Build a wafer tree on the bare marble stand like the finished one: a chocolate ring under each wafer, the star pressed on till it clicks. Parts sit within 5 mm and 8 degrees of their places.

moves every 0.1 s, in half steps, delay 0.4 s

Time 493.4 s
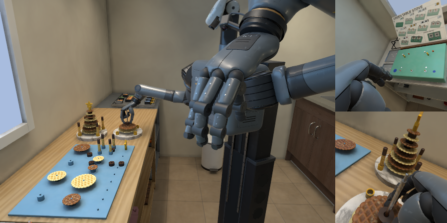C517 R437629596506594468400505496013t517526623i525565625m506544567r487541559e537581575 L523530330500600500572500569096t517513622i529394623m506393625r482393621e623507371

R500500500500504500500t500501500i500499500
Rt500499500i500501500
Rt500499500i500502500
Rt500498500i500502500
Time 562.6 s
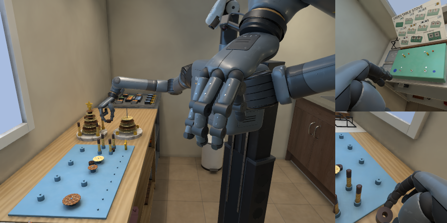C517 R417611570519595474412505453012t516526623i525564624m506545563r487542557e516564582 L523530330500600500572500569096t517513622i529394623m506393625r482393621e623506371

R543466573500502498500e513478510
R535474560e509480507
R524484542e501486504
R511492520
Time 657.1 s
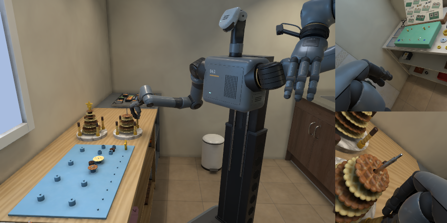C517 R451623608511597522417497556005t517532624i524553625m506555624r487541559e547597617 L585530393500600500553500585096t517513622i529394623m506393625r482393621e671506457

R500500500498504500500t499500500i500499500m500499500
Rt500499500i500501500m500501500
R500500500500502500500t500498500i500502500m500502500
Rt500498500i500503500m500503500
Rt500497500i500503500m500503500
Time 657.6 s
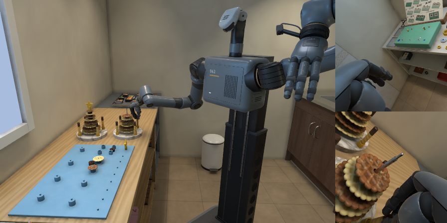C517 R451624607511597521418497558006t517532624i524553625m506556625r487541559e547598616 L585530393500600500553500585096t517513622i529394623m506393625r482393621e671506457

Rt500493500i501513500m500509500r500499503
R502486502500498500500t500492500i501514500m500511500r500499505
R503464507502496500500t500496500r500499505
R505452507500494500500r500500504e496490516
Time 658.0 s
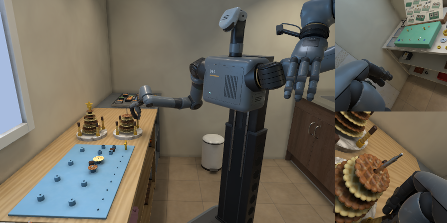C517 R451624607512597521419497558011t517529624i524555625m506558625r487541559e547598616 L585530393500600500553500585096t517513622i529394623m506393625r482393621e671506457

R505450505498494502500t500501500r500500503e496490514
R504464503498496502500e497494508
R502484500
hold
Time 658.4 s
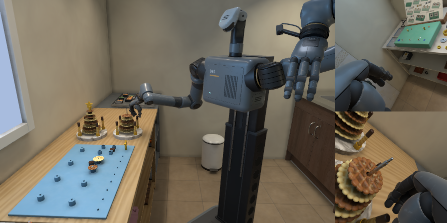C517 R451617608511597522417497556029t517523624i526569625m506569625r487540565e547597618 L585530392500600500553500585096t517513622i529394623m506393625r482393621e671506457

hold
hold
Rt500497501i500505501m500496498
Rt500485502i502517502m500483486
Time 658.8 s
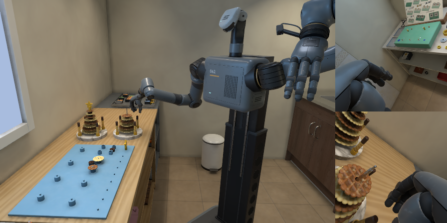C517 R452613609510597521416497555029t517524624i526569625m506569625r487540566e546596619 L585530392500600500553500585096t517513622i529394623m506393625r482393621e671506457

Rt500473500i503528500m500476469
Rt500468497i503529497m500481459
Rt500476496i502520496m500491466
Ri501510498m500497483
Rm500499494
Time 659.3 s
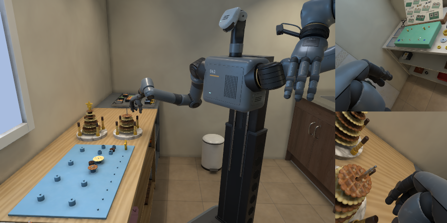C517 R452613609510597521416497555042t517511626i527585627m506553610r487540566e546596619 L585530393500600500553500585096t517513622i529394623m506393625r482393621e671506457

Rm500500497
hold
hold
hold
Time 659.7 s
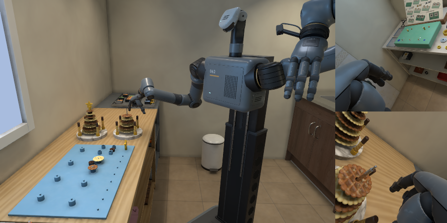C517 R452613609510597521416497555070t516488622i529606623m506543578r487540566e546596619 L585530393500600500553500585096t517513622i529394623m506393625r482393621e671506457

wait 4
R499476496t500507502i499495502
R496452489498498500500t500514502i499489501
R490434472494494499500t500517502i498485501
R483430453490490500500t500513500i499488500
R474450433486484502500t500510500i499490500
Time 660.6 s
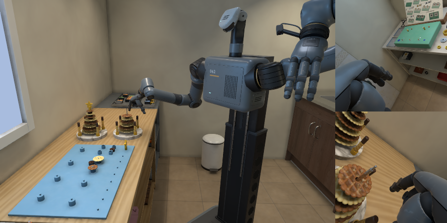C517 R452611608510597521416497555070t517488622i529605624m506544575r487540566e545596619 L585530393500600500553500585096t517513622i529394623m506393625r482393621e671506457

R470482418481482503500t500503500i499495500m500500499
R469512412479480503500t501518499i499481499m500500497r500500498e472510473
R469534414479478503500t500503500i500498500m500500499r500500501
R468546420479478505500t500509499i499492499r500500499
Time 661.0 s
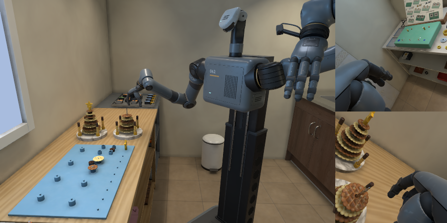C517 R449598600508598515413499550045t517505624i527589625m506544575r487540566e537596617 L585530393500600500553500585096t517513622i529394623m506393625r482393621e671506457

R469552422477478505500t500494500i501506500m500500502r500500501
R471554423475476504500t500496500i500503500m500500501
R469556422475476504500
R469556422477478505500
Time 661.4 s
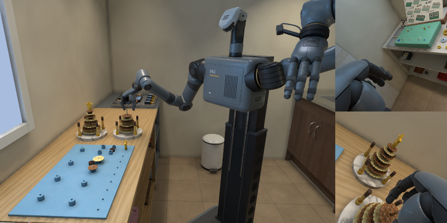C517 R441603578505600500406505533030t517515624i526579625m506544574r487540566e530600609 L585530392500600500553500585096t517513622i529394623m506393625r482393621e671506457

R469556422479478505500
R469558422479480505500
R471558425479482503500
R473560427483484503500
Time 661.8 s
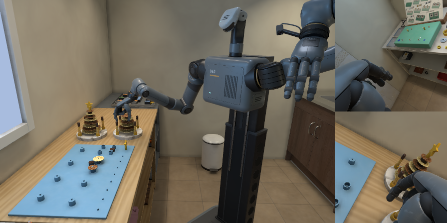C517 R435615560505598483401507515035t517511624i527582625m506544575r487540567e531603603 L585530393500600500553500585096t517513622i529394623m506393625r482393621e671506457

R474560433490488502500
R479550450494494501500
R489540468
R496524487
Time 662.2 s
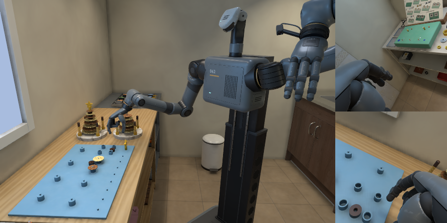C517 R429628543506595470400507499035t517511624i527582625m506544575r487540567e529605596 L585530393500600500553500585096t517513622i529394623m506393625r482393621e671506457

R498506498
hold
hold
hold
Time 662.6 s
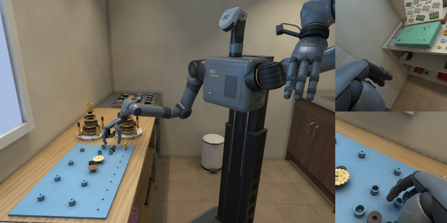C517 R427636535508594468400507496035t517511624i527582625m506544575r487540567e527606592 L585530392500600500553500585096t517513622i529394623m506393625r482393621e671506457

hold
R502512490500500502500t500506500i500494500
R501522482t500512500i499489500
R501526482t500512500i499488500
R500526486t500510500i499488500
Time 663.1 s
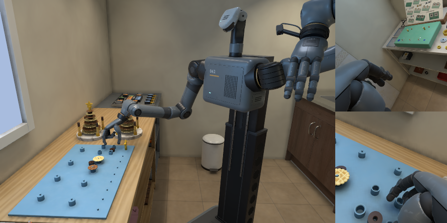C517 R426636535507594467400506496035t517511624i527582625m506544575r487540567e527606591 L585530392500600500553500585096t517513622i529394623m506393625r482393621e671506457

R499522492t500508500i499494500
R500516498t500502500i500495500
hold
Rt500502499i499495499
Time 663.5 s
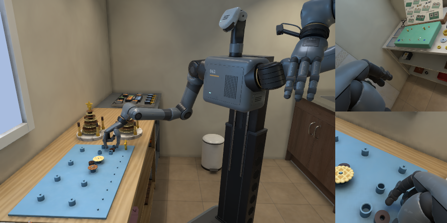C517 R427642531506594467400505496017t517523624i526569625m506544575r487540567e527607589 L585530392500600500553500585096t517513622i529394623m506393625r482393621e671506457

Rt500507498i499492497m500500497r500500498
Rt500508498i499491497r500500497
Rt501505499i500496499m500500497
Rt501504499i500497499m500500497r500500497
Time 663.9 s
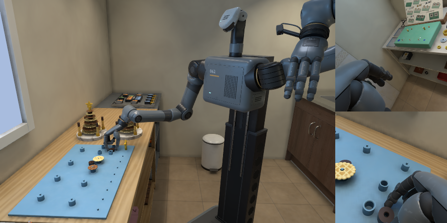C517 R427644531506594467400505496014t517525624i525566625m506544575r487540567e528607589 L585530393500600500553500585096t517513622i529394623m506393625r482393621e671506457

Rm500500497r500500497
Rm500500497
Rm500500497r500501498
hold
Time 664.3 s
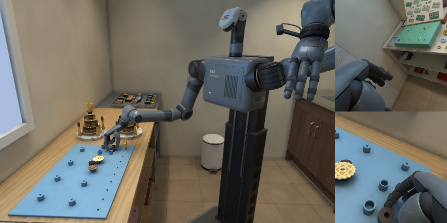C517 R427644531506594467400505496012t517525623i525564625m506544572r487540564e528607589 L585530392500600500553500585096t517513622i529394623m506393625r482393621e671506457

hold
R500496500
R500490500
R500482500
R500474502
R500454510
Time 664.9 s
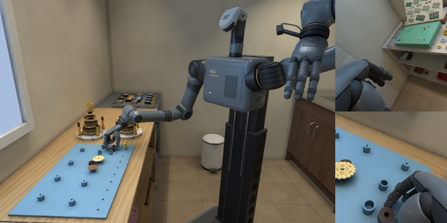C517 R427644531506594467400505496013t517525623i525565624m506544567r487541560e528607589 L585530392500600500553500585096t517513622i529394623m506393625r482393621e671506457

R503436519e492492523
R508428538
R509426558500500500500
R511432573i500495499
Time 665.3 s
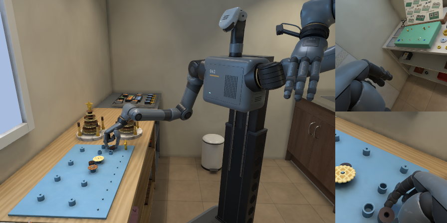C517 R427639531506594467400505496013t517525623i525565624m506544567r487541560e527607590 L585530392500600500553500585096t517513622i529394623m506393625r482393621e671506457

R512442579t501506499i500494499r500501499
R512448583t501507499i500493499m500501498r500501498
R513452585502500500500t501506499i500495499r500501498
R513456587t501503500i500497499
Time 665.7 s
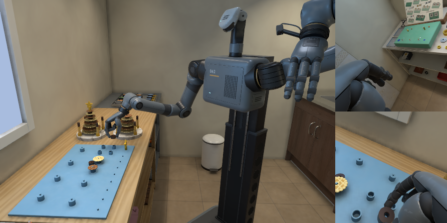C517 R428623541505594467400505497013t517525623i525565624m506544567r487541560e527604598 L585530392500600500553500585096t517513622i529394623m506393625r482393621e671506457

R513458589m500500501
R513458589r500499501
R513458589
R515460589t501505499i500496499
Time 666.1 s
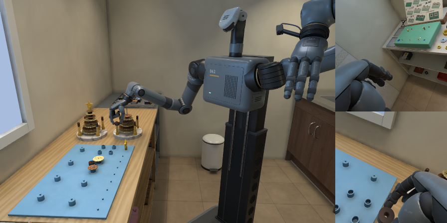C517 R430613558505594468400504497012t517526623i525564625m506545566r487542559e529602605 L585530392500600500553500585096t517513622i529394623m506393625r482393621e671506457

R515462589
R513466589
R511474585
R508492564t500505499i499495499m500500501r500500501
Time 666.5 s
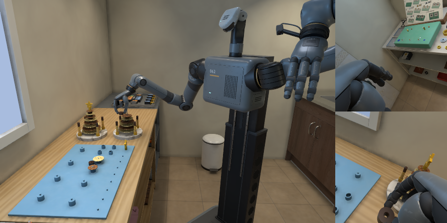C517 R432603577505594468400505497013t517525624i525565625m506545566r487542559e532598612 L585530393500600500553500585096t517513622i529394623m506393625r482393621e671506457

R506508541
R503510519
hold
hold
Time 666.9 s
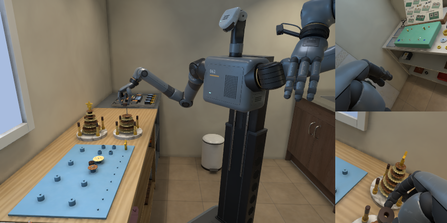C517 R435596599505594467400504497013t517525623i525565625m506545567r487541559e535594619 L585530393500600500553500585096t517513622i529394623m506393625r482393621e671506457

hold
R502500484
R507502471
R507504469
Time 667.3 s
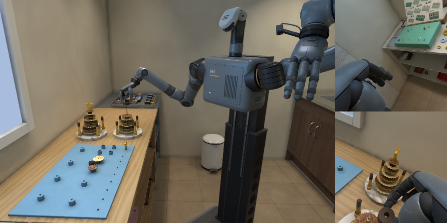C517 R435597602506594467400505497013t516526623i525565625m506545567r487541560e536594619 L585530393500600500553500585096t517513622i529394623m506393625r482393621e671506457

R504506472
R502510484
R501512496
R500516502
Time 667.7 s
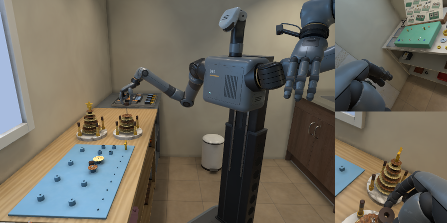C517 R436597599506594468400505497013t516526623i525565625m506545567r487541560e536595619 L585530393500600500553500585096t517513622i529394623m506393625r482393621e671506457

R500518502
R500518500
R500520500
R500524500t502504499
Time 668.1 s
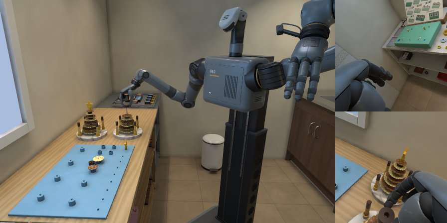C517 R437600596506594468400505497013t516526623i525565625m506545567r487541560e538596617 L585530392500600500553500585096t517513622i529394623m506393625r482393621e671506457

R500528500
R500530500
R500532500
R500526500
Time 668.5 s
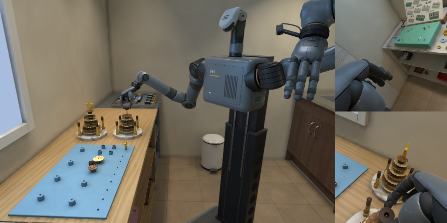C517 R437604596506594468400505497013t516526623i525565625m506545567r487541560e539597616 L585530392500600500553500585096t517513622i529394623m506393625r482393621e671506457

R500516500
R500508500
hold
hold
